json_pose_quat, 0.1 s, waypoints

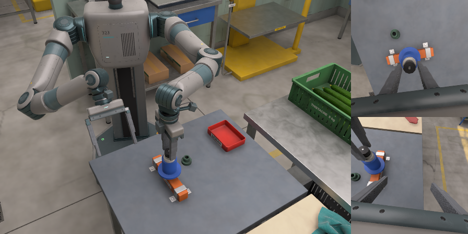R 714 -36 182, 56 18 -81, 30 -95 0, 128. L 757 153 171, -1 0 -100, 95 32 -1, 47. Base. Camera 1549 45 1049, -74 12 -66, 16 99 1
{"right": {"position": [0.714, -0.036, 0.182], "rotation": [0.049, -0.939, -0.145, -0.308], "gripper": 0.128}, "left": {"position": [0.757, 0.153, 0.171], "rotation": [0.004, -0.583, -0.813, 0.002], "gripper": 0.047}, "base": [0.000, 0.000, 0.000]}

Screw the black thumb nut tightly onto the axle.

{"right": {"position": [0.713, -0.037, 0.183]}, "left": {"rotation": [0.004, -0.587, -0.810, 0.002], "gripper": 0.024}}
